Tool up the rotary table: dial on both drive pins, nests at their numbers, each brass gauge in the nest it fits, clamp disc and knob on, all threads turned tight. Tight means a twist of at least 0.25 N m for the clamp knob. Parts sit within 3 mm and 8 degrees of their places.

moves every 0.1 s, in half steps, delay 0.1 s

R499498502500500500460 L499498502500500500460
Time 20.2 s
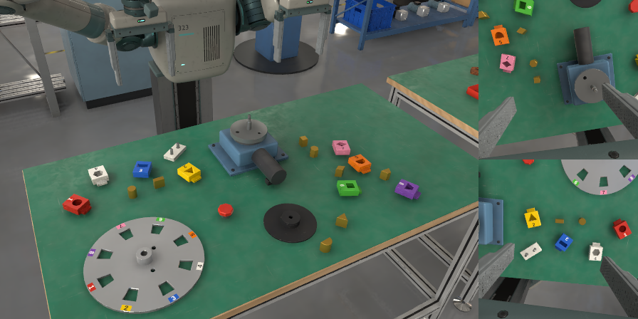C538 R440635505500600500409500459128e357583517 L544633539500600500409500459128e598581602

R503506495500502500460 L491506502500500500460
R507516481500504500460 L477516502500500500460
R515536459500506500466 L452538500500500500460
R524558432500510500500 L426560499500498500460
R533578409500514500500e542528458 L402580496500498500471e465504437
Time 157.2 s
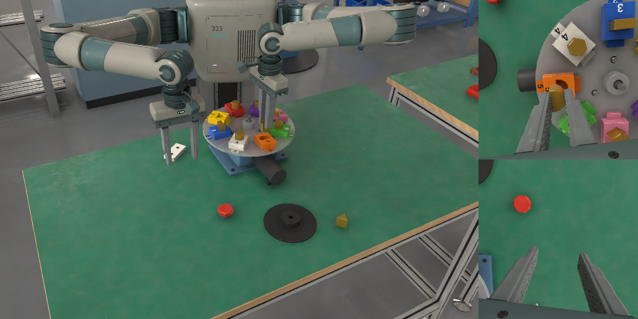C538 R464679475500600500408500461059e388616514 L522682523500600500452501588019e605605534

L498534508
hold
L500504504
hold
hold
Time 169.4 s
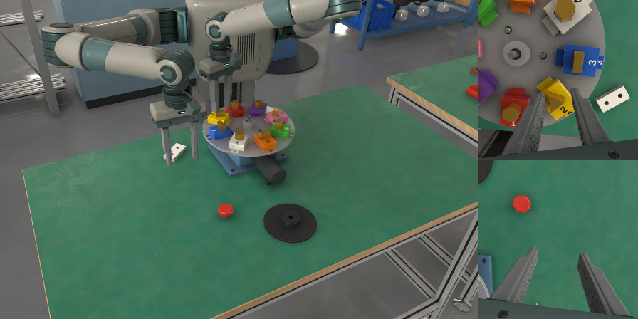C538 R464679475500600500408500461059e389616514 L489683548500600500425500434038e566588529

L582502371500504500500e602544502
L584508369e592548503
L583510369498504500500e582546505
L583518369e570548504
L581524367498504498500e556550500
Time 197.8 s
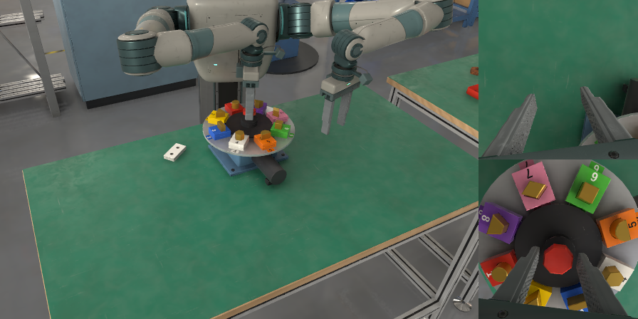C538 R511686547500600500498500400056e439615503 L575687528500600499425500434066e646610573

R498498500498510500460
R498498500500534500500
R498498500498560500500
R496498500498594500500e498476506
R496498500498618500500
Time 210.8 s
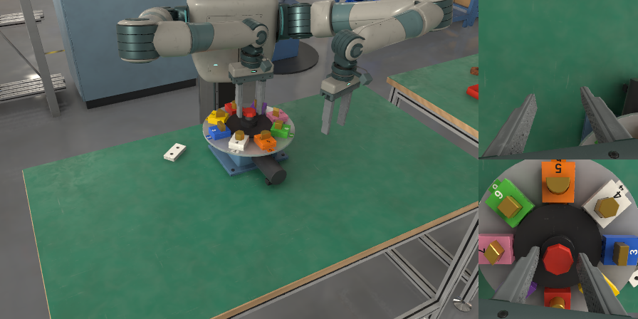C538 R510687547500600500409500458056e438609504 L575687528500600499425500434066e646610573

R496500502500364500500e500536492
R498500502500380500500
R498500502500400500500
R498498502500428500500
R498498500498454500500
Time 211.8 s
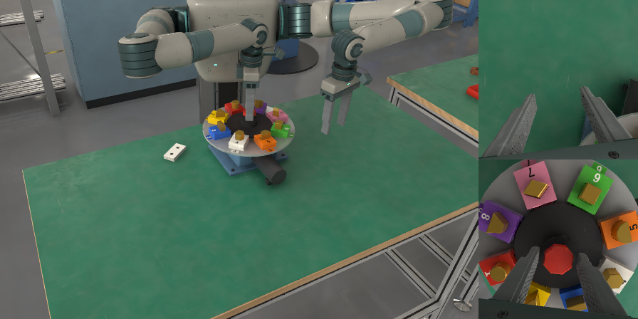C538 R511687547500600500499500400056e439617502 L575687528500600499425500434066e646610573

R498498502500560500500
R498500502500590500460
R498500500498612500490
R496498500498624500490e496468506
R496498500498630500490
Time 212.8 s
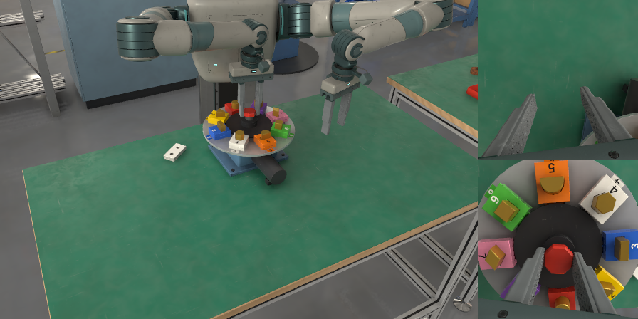C538 R511687547500600500401500485041e438606505 L575687528500600500425500434066e646610573

R496498500500632502500e500464512
R496498500500632502500
R496498500500632502500
R496498500500632502500e505460516
R496500500500632502500
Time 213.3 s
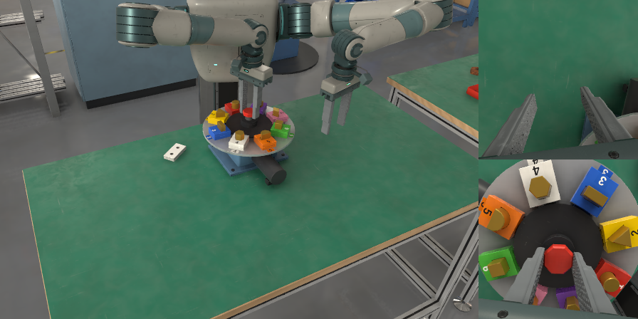C538 R511687547500600500431500573041e438599508 L575687528500600499425500434066e646610573

R496500500500630502500
R496500500500630502500e505458520
R496500502500632500500
R496500502500632500500
R496500502500632500500e507456524
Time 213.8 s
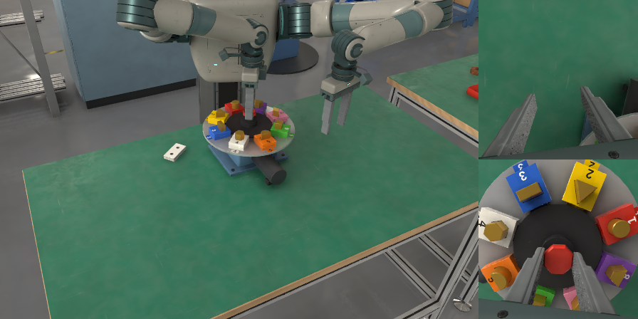C538 R511687547500600500519500598041e439590512 L575687528500600500425500434066e646610573

R496500502500632500500
R496500502500632500500
R496500502500628500500e513452530
R496498502500610500500
R496498502500590500500
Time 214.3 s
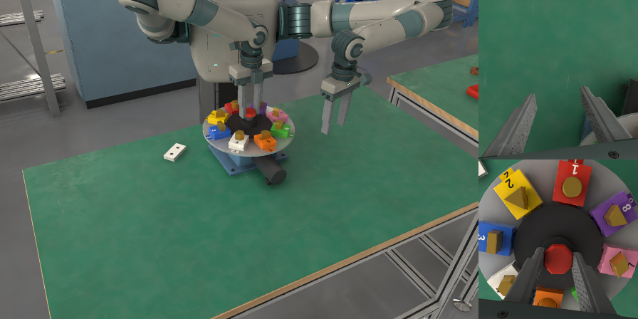C538 R511687547501600500591499541041e441580517 L575687528500600500425500434066e646610573

R496498502500576500500
R496498502500568500500
R496498502500556500500
R496498502500542500500
R496498502500530500500
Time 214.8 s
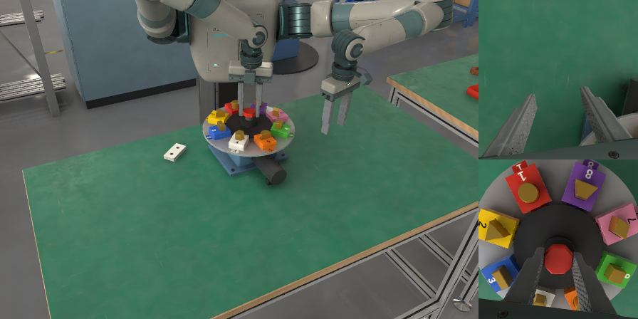C538 R511687547501600500599499486041e444573522 L575687528500600500425500434066e646610573

R498498502500490500500
hold
hold
hold
hold
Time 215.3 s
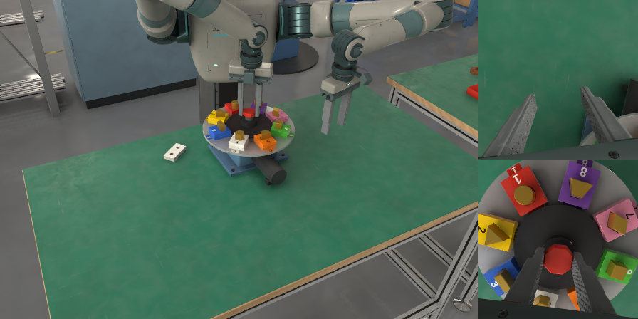C538 R511687547501600500599499483040e444573522 L575687528500600500425500434066e646610573

R498498502500506500500
R498498502500516500500
R498498502500526500500
R498498502500532500500
hold
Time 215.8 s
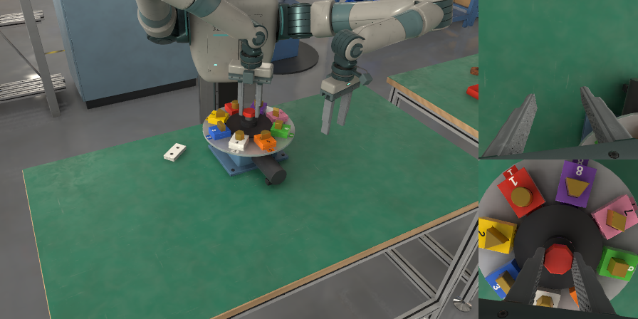C538 R511687547501600500597499476040e444573522 L575687528500600499425500434066e646610573

hold
R498498502500508500500
hold
hold
hold
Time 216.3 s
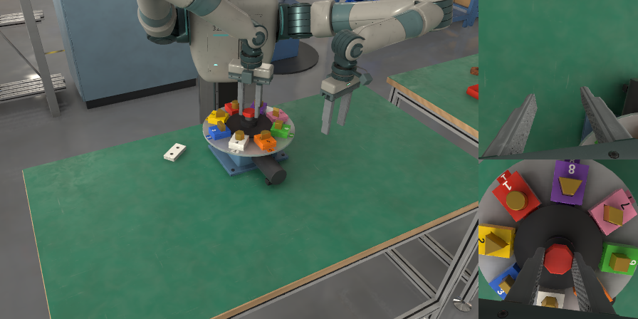C538 R511687547501600500595500469040e444572523 L575687528500600500425500434066e646610573

R498498502498504500512
hold
hold
R496496502
R496484502
R494466500
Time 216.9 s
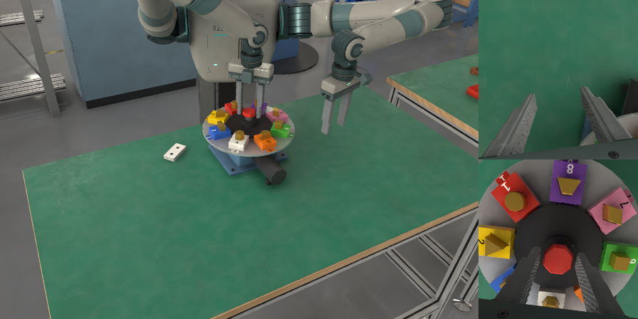C538 R511687547500600499595499467052e445571524 L575687528500600499425500434066e646610573

R482440493
R461418481
R433412466
R406416453502500500528
R390426444
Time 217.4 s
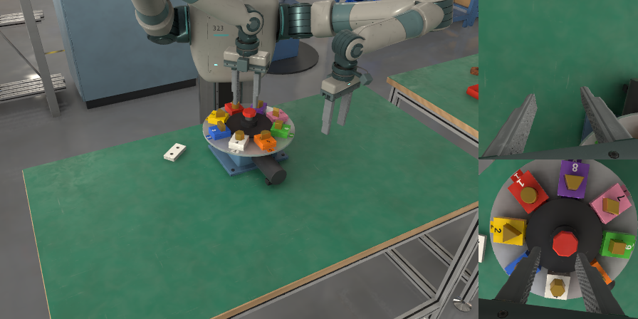C538 R506675544501600499594499467052e432567527 L575687528500600499425500434066e646610573

R384436440e349514527
R386446442
R396458448
R419480461
R443500472
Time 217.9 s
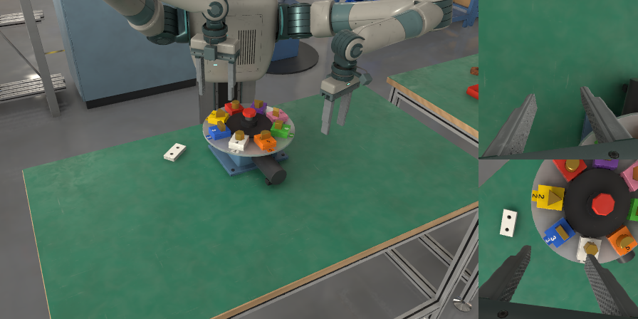C538 R483662531501600500594499467080e401570532 L575687528500600499425500434066e646610573

R469508485
hold
hold
hold
hold
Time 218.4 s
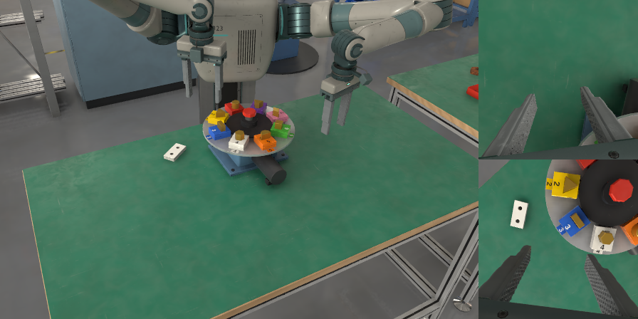C538 R476662528501600500594500467080e393573533 L575687528500600500425500434066e646610573

hold
hold
hold
hold
hold
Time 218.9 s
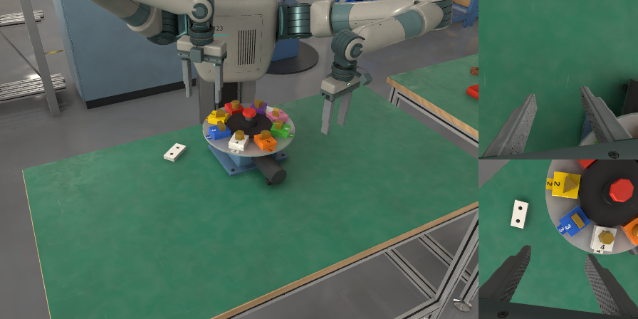C538 R476662528500600500594500467080e394573533 L575687528500600499425500434066e646610573

hold
hold
hold
hold
hold
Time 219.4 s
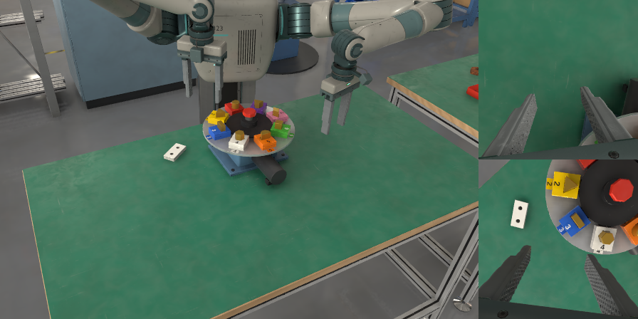C538 R476662528500600500594500467080e394573533 L575687528500600499425500434066e646610573

done
